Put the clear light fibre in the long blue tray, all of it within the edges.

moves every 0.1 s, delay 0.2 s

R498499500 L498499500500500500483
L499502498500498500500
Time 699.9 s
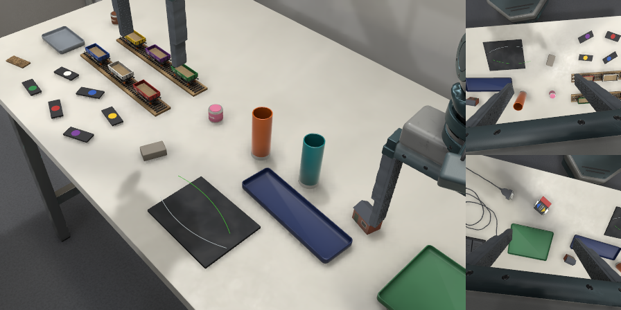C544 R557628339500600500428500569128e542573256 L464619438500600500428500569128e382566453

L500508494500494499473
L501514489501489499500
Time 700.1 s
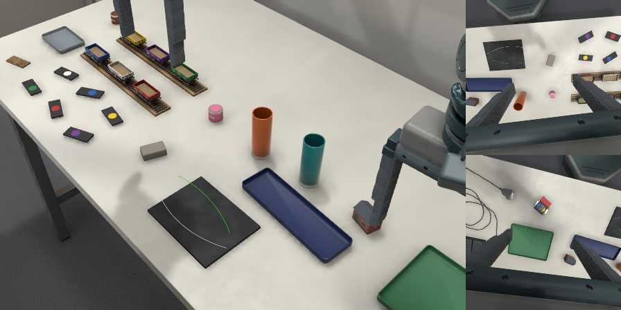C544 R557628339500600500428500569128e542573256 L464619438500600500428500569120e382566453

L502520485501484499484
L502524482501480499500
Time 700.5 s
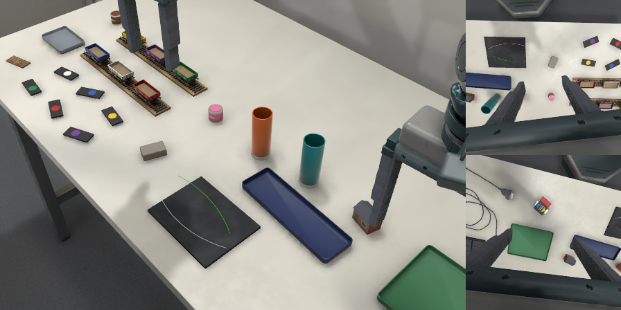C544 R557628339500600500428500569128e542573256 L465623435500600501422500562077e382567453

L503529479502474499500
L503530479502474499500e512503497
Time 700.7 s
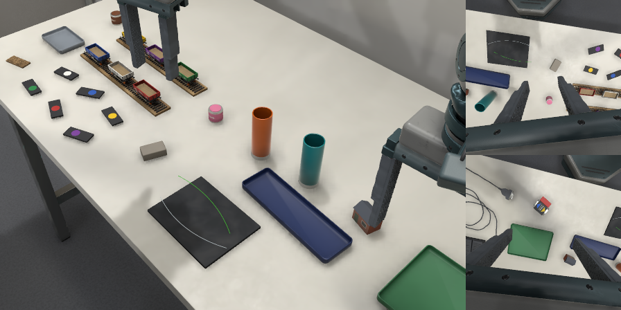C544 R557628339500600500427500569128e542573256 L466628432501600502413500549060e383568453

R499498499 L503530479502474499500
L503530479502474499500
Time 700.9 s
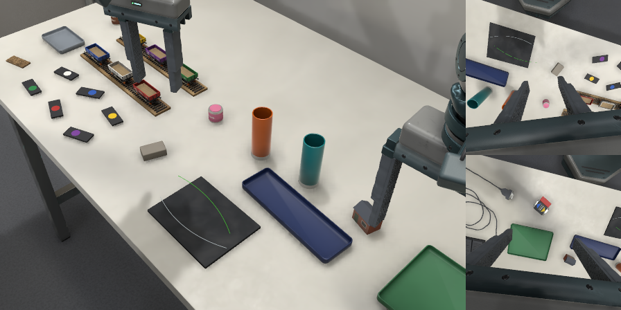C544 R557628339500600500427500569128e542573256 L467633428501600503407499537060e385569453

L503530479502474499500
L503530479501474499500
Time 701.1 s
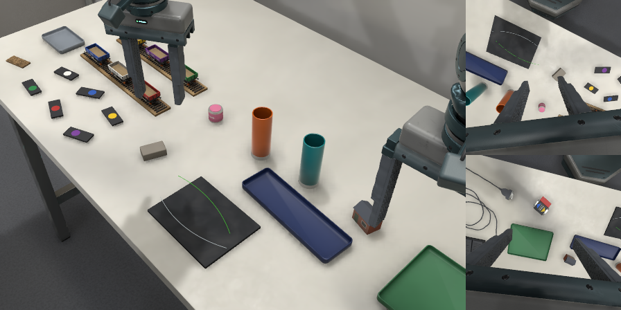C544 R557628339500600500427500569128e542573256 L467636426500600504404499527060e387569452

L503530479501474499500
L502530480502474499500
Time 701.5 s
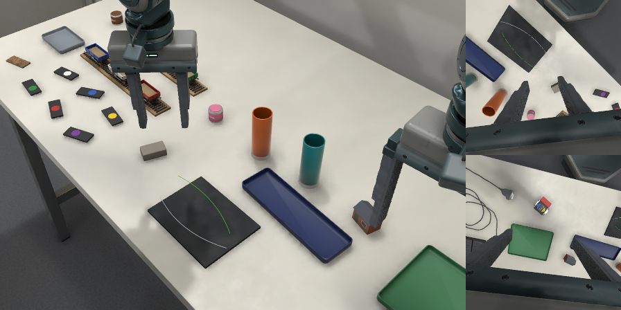C544 R557628339500600500428500569128e542573256 L469647419499600506400500495060e392570451

L503530478502474500500e525507490
L502530478502474500500
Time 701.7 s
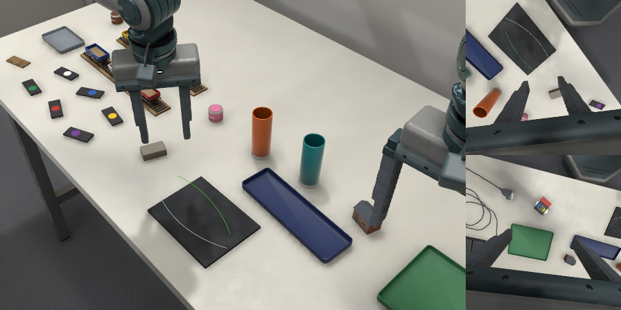C544 R557628339500600500428500569128e542573256 L470652416498600508402500481060e395572450

L502529478502474500500
L502528478501475500500
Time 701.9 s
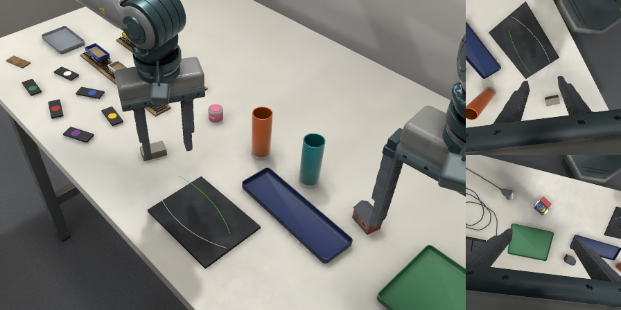C544 R557628339500600500428500569128e542573256 L470657412497600508405500467060e399573449

L502527478501478501500
L503524478501484501500
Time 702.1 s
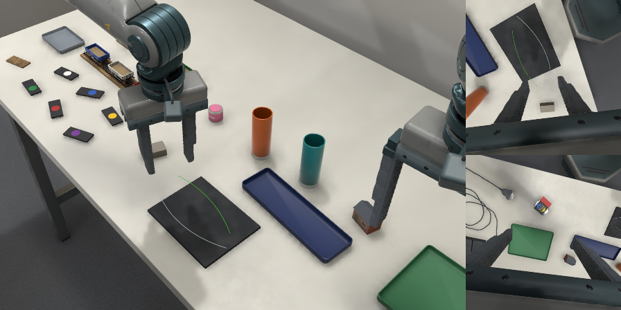C544 R557628339500600500428500569128e542573256 L471661409496599509411500454060e403574447

L503520480
L502514485
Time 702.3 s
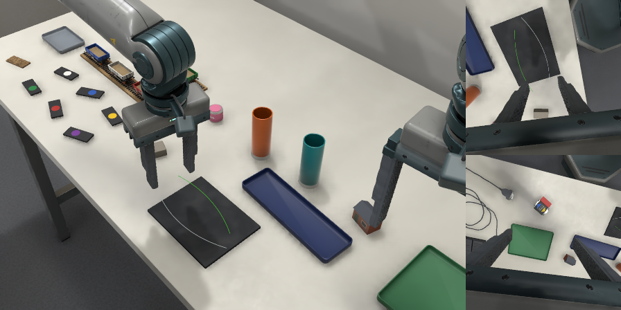C544 R557628339500600500428500569128e542573256 L471666405494599509417500444060e406575446

R498499500
L499504496
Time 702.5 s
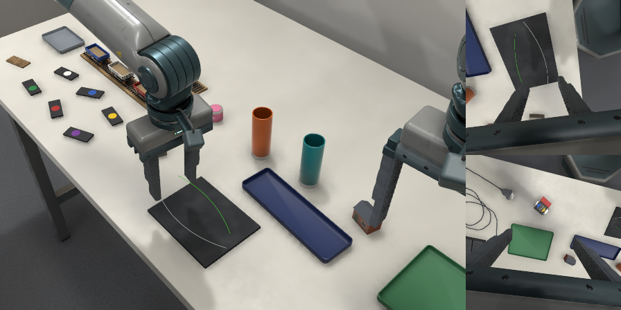C544 R557628339500600500427500569128e542573256 L472669402493599509420500440060e410577444

hold
hold
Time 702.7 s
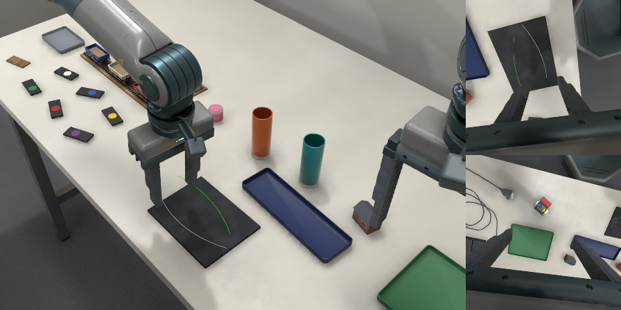C544 R557628339500600500428500569128e542573256 L472670401493599509420500440060e412578443

L499499500
hold
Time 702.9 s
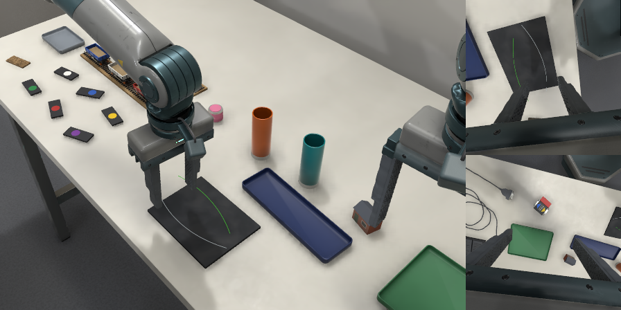C544 R557628339500600500428500569128e542573256 L472671401493599509420500440060e412578443

hold
L498498500500499499500
hold
L498498500
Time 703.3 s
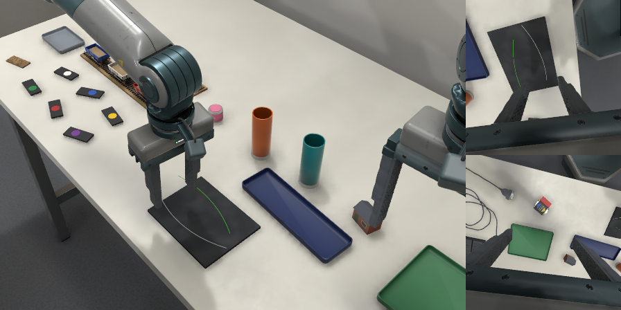C544 R557628339500600500427500569128e542573256 L472671401493599509420500440060e412578443

L498498500
hold
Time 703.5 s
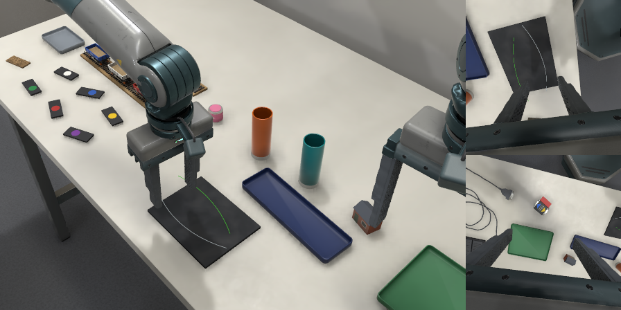C544 R557628339500600500428500569128e542573256 L472670401493599509421500439060e412578443

hold
hold
L492503508502501502460
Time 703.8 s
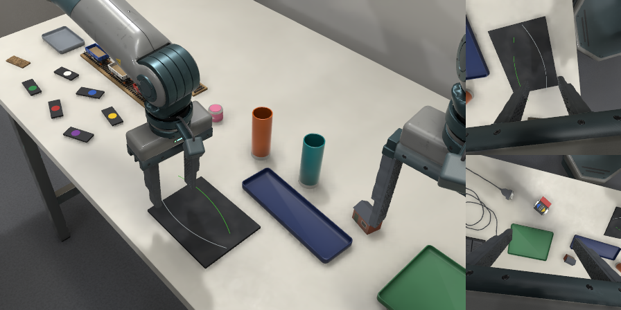C544 R557628339500600500428500569128e542573256 L472670401493599509421500439060e411578443

L486506517504502503460
L478512528507502506460e496500503
L474516533509503507487
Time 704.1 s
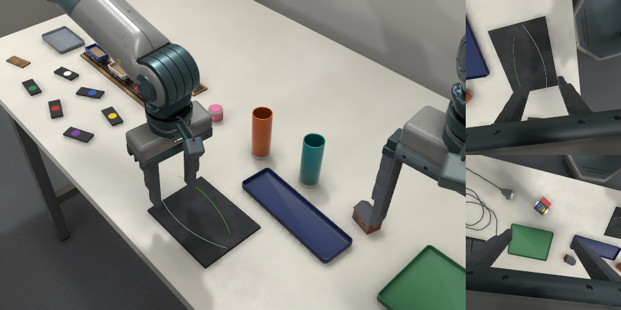C544 R557628339500600500428500569128e542573256 L472670401493599509421500439056e411578443

L476521530509503507500
L482524522508502506500
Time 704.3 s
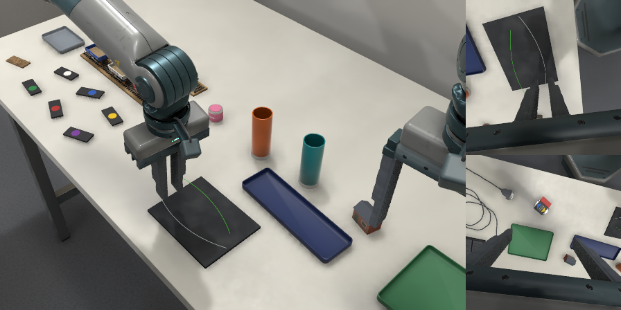C544 R557628339500600500428500569128e542573256 L470671404492599511420500440019e410578444

L489525512
R499499500 L494523506
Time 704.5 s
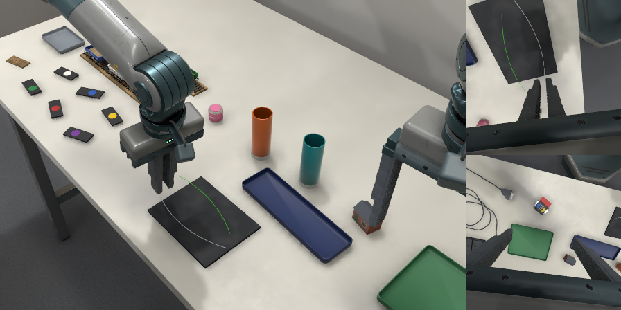C544 R557628339500600500427500569128e542573256 L465675410487598518419500442012e410578445

L497519502
L498514501501501500500
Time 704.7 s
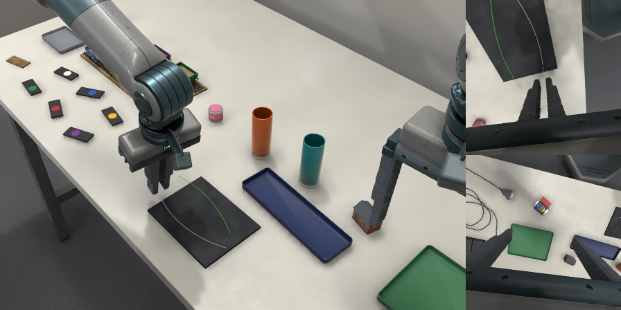C544 R557628339500600500428500569128e542573256 L463679413484597521419499442012e410580445

L499508500
hold
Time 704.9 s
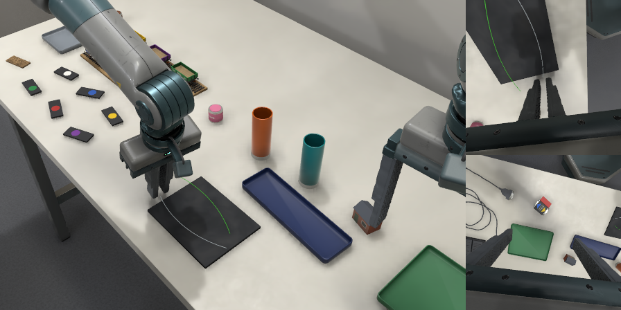C544 R557628339500600500428500569128e542573256 L463683413484596522419499442012e411582445

hold
hold
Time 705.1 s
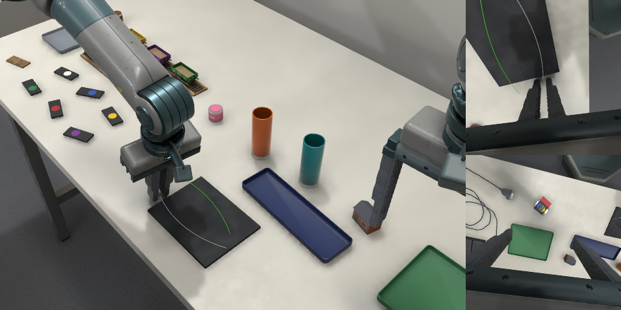C544 R557628339500600500428500569128e542573256 L463684413484596522418499442012e412583445

hold
L499500500500500500488
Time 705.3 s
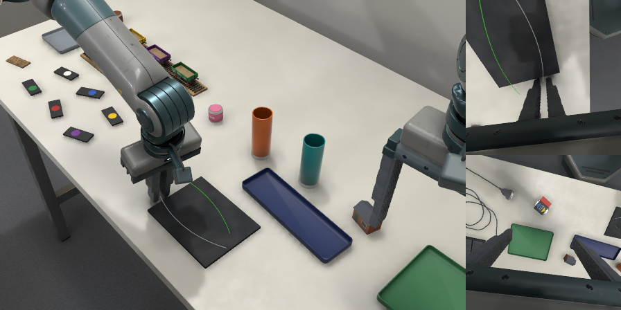C544 R557628339500600500427500569128e542573256 L463685413484596522418500443012e412584444

hold
hold
hold
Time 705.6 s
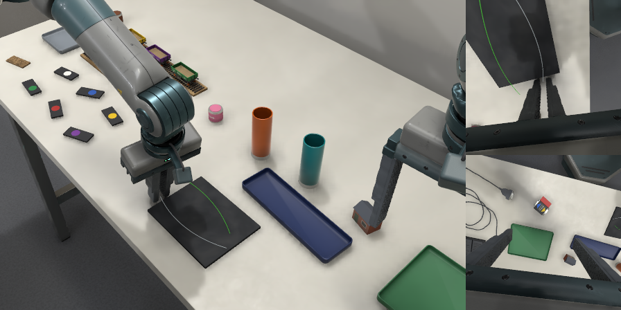C544 R557628339500600500427500569128e542573256 L463685413484596522418500443008e412584445

L498496500
L498490500
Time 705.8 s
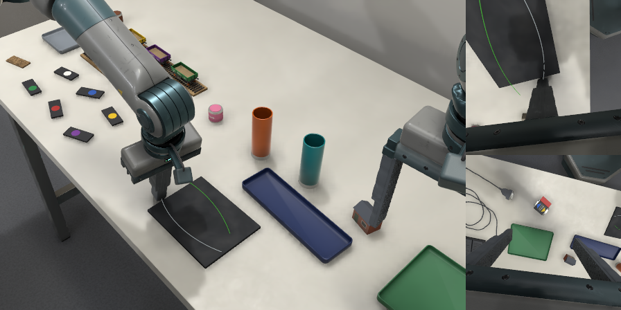C544 R557628339500600500427500569128e542573256 L463685413484596522418499443000e412584444

L499480500
L500469501
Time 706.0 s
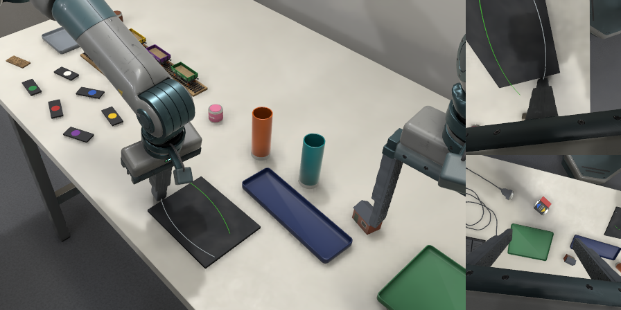C544 R557628339500600500427500569128e542573256 L463685413484596522418499443000e412584444

L502459502
L504452504
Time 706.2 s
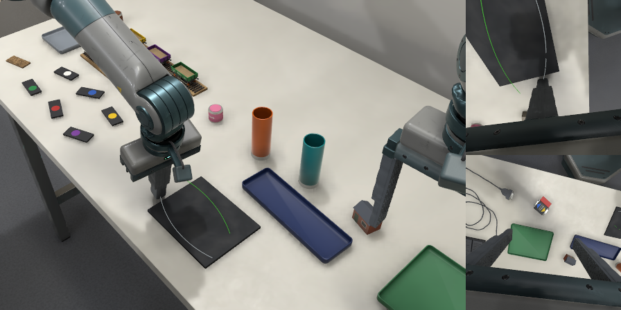C544 R557628339500600500427500569128e542573256 L463683413484596522418499443000e412582445

L507452505e493472495
L509458508
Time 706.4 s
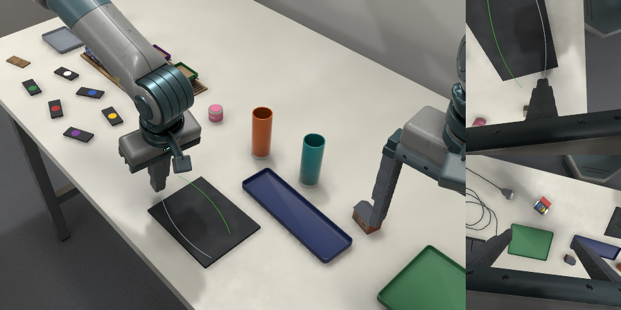C544 R557628339500600500427500569128e542573256 L463677413484596522418500443000e410579444

L509470507
L506482505
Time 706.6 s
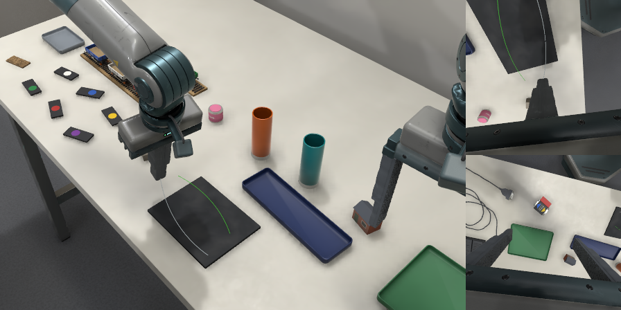C544 R557628339500600500427500569128e542573256 L464670414484596522418500443000e409575444

hold
hold
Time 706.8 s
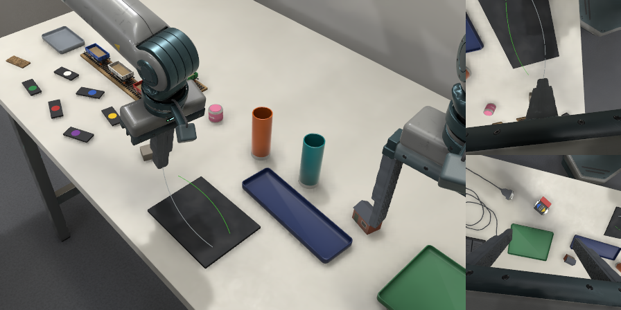C544 R557628339500600500428500569128e542573256 L466664415484596522418500443000e408571443

hold
hold
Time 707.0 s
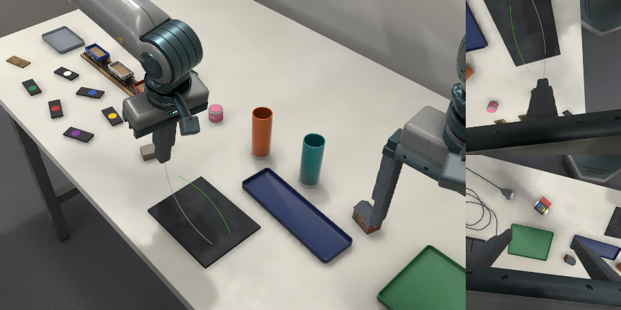C544 R557628339500600500427500569128e542573256 L467662416484596522418499443000e408570443

L495506502500503499500
L490513505500507499500
L486524507500512499500
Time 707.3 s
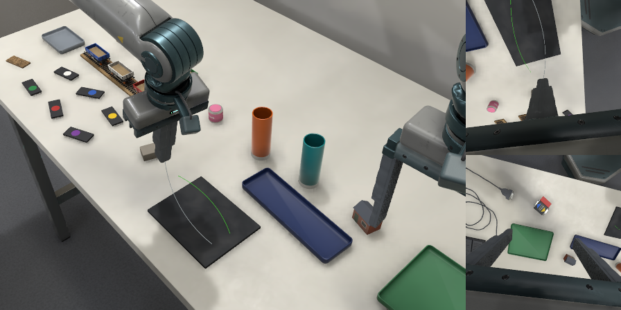C544 R557628339500600500427500569128e542573256 L467662416484596522418499443000e408570443

L484531509500516500500
L485536507500518500500
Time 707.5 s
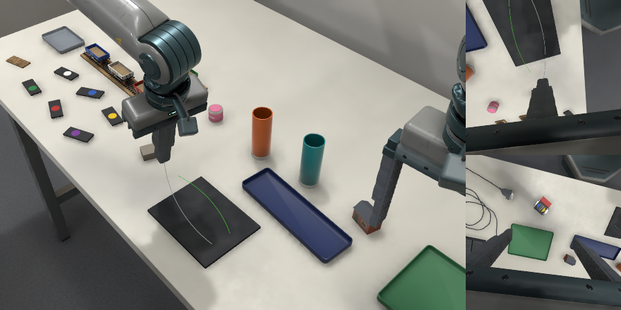C544 R557628339500600500427500569128e542573256 L466664416485596523417500445000e407571443

L487538506500518500500
L490536504500515499500
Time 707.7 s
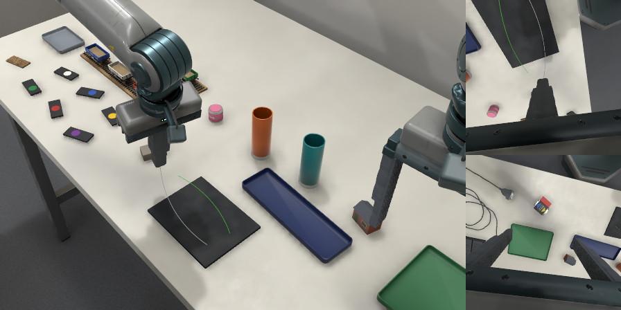C544 R557628339500600500428500569128e542573256 L464667417486596524414500449000e406574445

L493533502500511499500e500519505
L496526500
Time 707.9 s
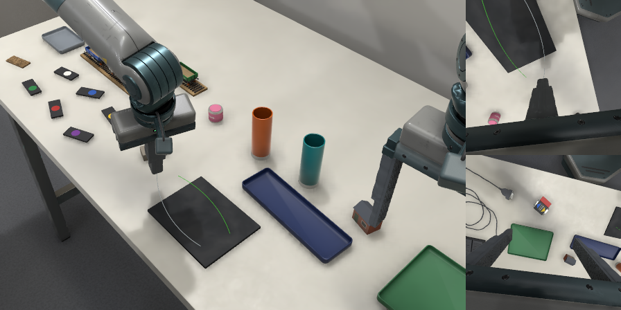C544 R557628339500600500427500569128e542573256 L462674419489596525408500460000e405577447

L497520500500503500513
hold
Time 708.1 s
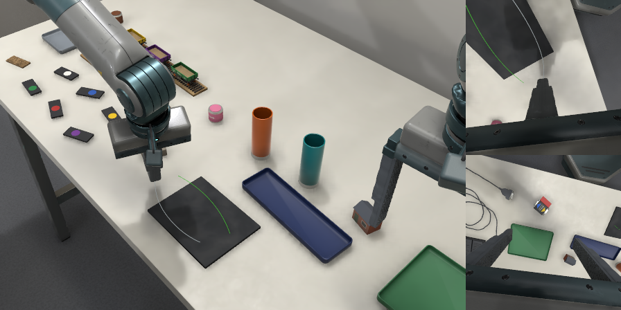C544 R557628339500600500428500569128e542573256 L461678419491596526406500466000e404580448

L498506500
hold
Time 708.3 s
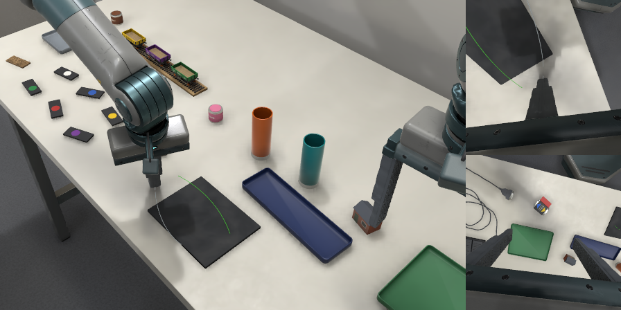C544 R557628339500600500428500569128e542573256 L460683419492596526405500469000e405582449

hold
hold
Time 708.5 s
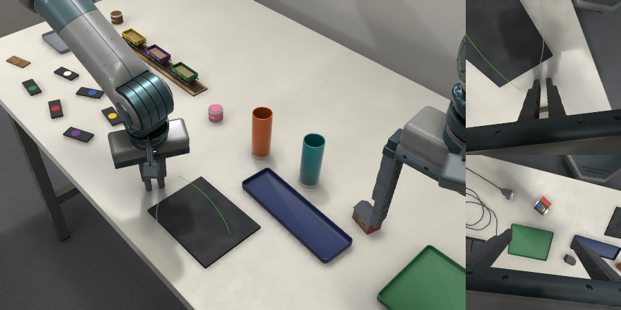C544 R557628339500600500428500569128e542573256 L460685419492596526405500469013e405583449

hold
L499490497499502499503
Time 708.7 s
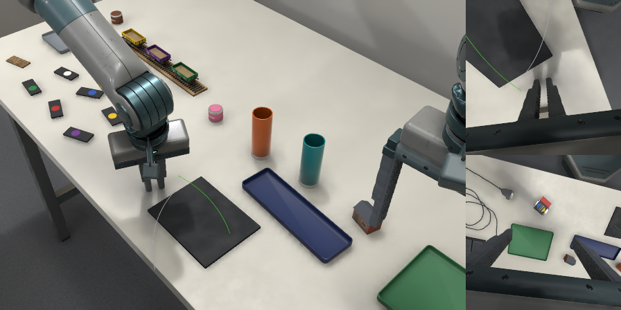C544 R557628339500600500427500569128e542573256 L460685419492596526405500469013e405583449

L500480492497504499500
L501472481493508498500
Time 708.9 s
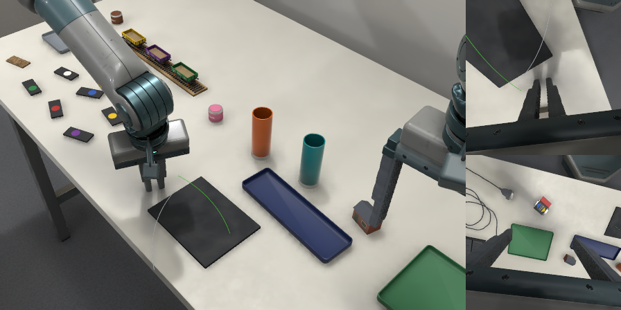C544 R557628339500600500427500569128e542573256 L460685419492596526405500469013e405583449

L502470468490512498500
L504477454487516497500
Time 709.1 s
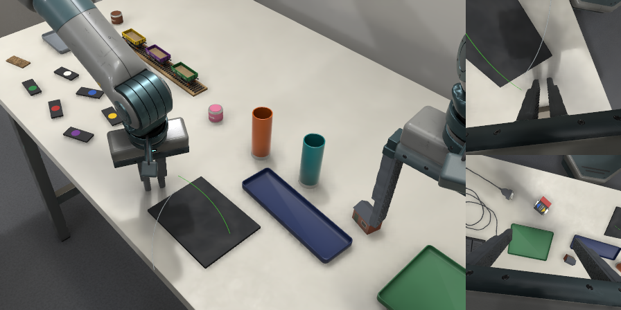C544 R557628339500600500427500569128e542573256 L460683419493596525404500471016e404582449

L504486443485518498500
L504497441485518499500e511511497
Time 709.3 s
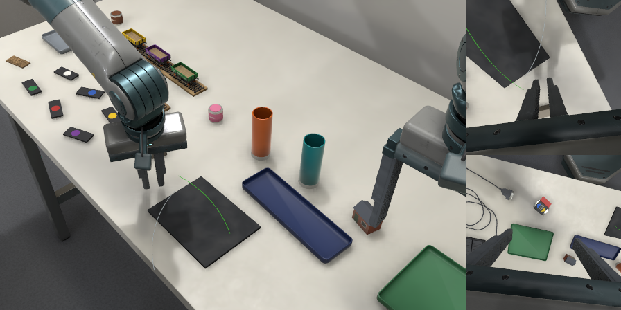C544 R557628339500600500427500569128e542573256 L461678415495598521403500476016e402580449

L503505444486517499500e514514496
L502509455489513499500
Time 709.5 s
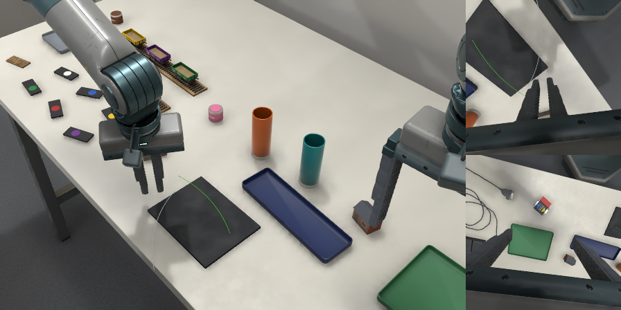C544 R557628339500600500427500569128e542573256 L462675407498599515401500485016e402579449

L501510466492509499500
L500507479
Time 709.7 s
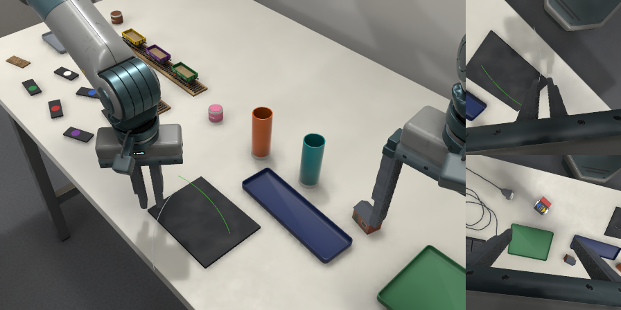C544 R557628339500600500428500569128e542573256 L463676398499600507400500495016e405581448

hold
hold
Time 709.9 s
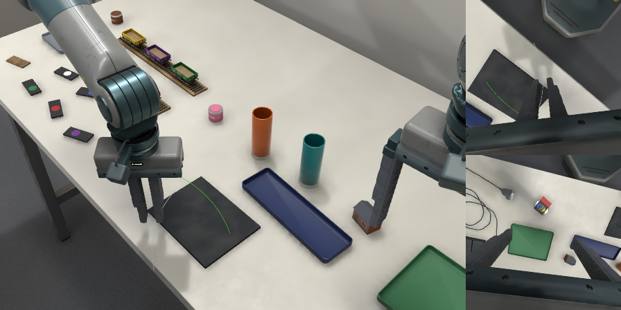C544 R557628339500600500428500569128e542573256 L463677393500600503400500500016e407583448

L499500498
hold
